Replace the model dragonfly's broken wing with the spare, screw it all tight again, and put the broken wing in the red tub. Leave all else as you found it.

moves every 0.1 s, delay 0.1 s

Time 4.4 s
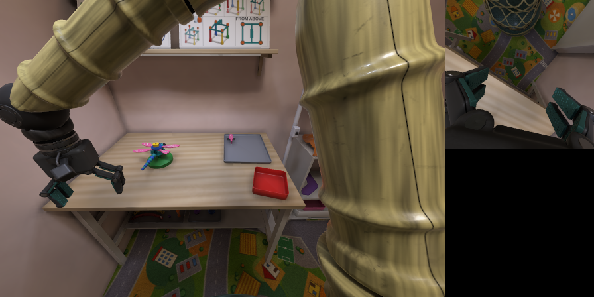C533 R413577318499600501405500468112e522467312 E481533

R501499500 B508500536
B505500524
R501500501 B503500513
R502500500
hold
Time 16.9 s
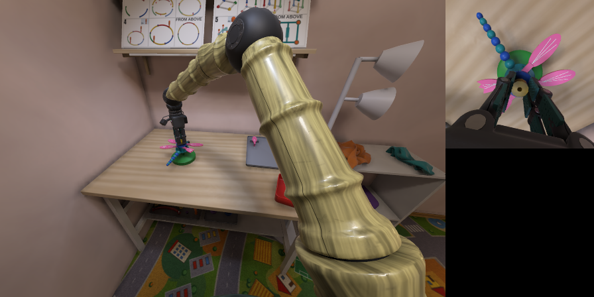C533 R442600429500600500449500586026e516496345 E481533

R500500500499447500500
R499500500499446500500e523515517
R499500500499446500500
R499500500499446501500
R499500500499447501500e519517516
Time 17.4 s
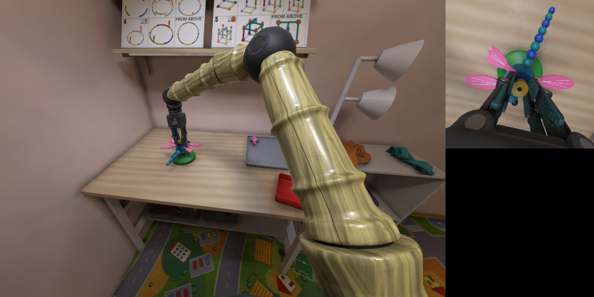C533 R442600429500600501400500505026e527502354 E481533

R499500500499447500500
R499500500499446501500e516518514
R499500500499446501500
R499500500499447501500e515518513
R499500500499447501500
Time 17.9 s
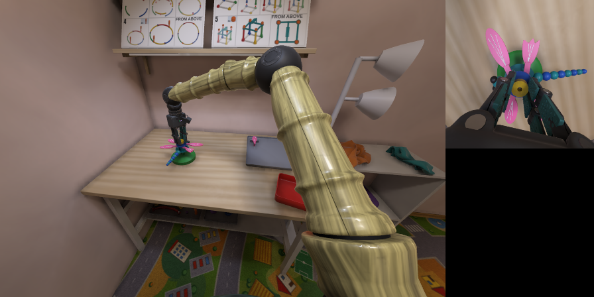C533 R442600429501600501444501417026e536511361 E481533

R499500500499447501500e512518512
R499500500499446501500
R499500500498446501500e509518510
R499500500498447500500
R499500499499447500500e508518509
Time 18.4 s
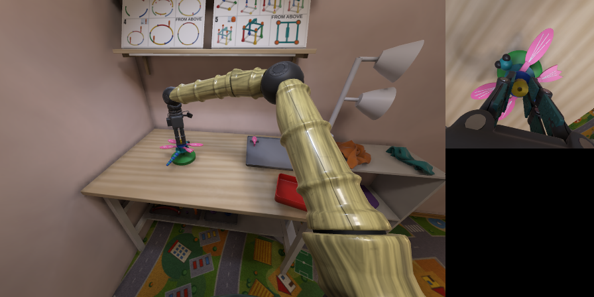C533 R442600429500600501541501409026e542519366 E481533

R499500499499447500500
R499500500498447500500
R499500499498447500500e505516507
R499500499499448500500
R499500499499449500500e504514506
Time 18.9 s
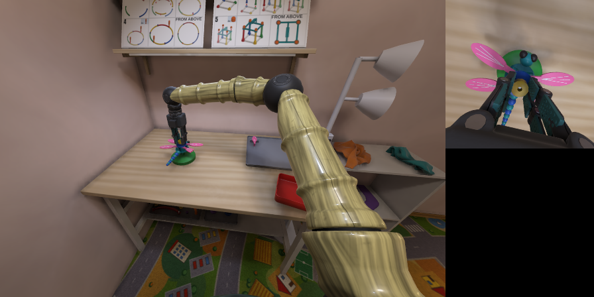C533 R442600429500600501599500486026e546527370 E481533

R499500500499449500500
R499500500499459500500
R499500500499480500500
R499500500499495500500
hold
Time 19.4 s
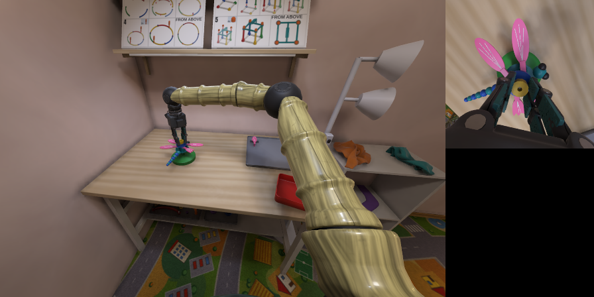C533 R442600429500600501581499559026e547532372 E481533

hold
R499500500500501500514
hold
hold
R500500499499500500500
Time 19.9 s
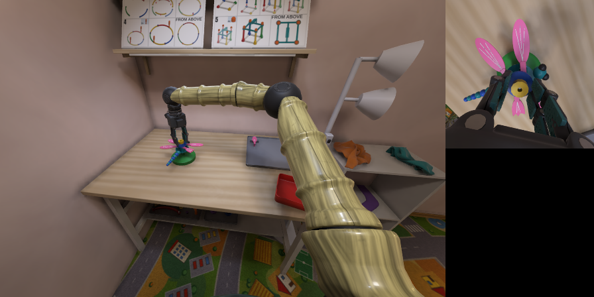C533 R442600429500600501581499559041e547532372 E481533

R500500499499510500500e501502500
R500500500500530500500
R500499500501546500500e498490496
R500498499501551500500
R500499499500551500500e496488495
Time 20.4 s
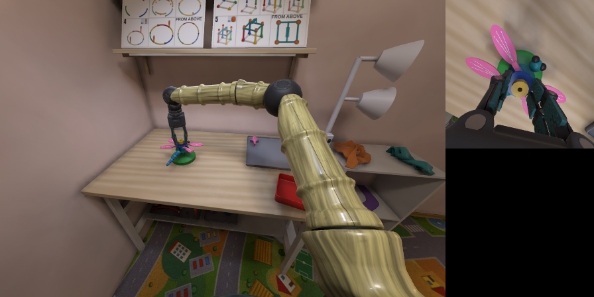C533 R442600429500600500599500513040e547530371 E481533

R500500500500551499500
R500500500500551499500e494488495
R500499500500551500500
R500500500501551500500e494486493
R499500499501551499500
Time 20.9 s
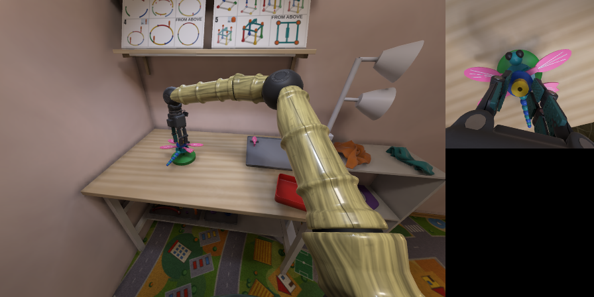C533 R442600429500600500565500424040e544524368 E481533

R499499499500551500500e492486492
R500498500500551500500
R501500500500551499500e491487492
R500499500500551499500
R500500500500551500500
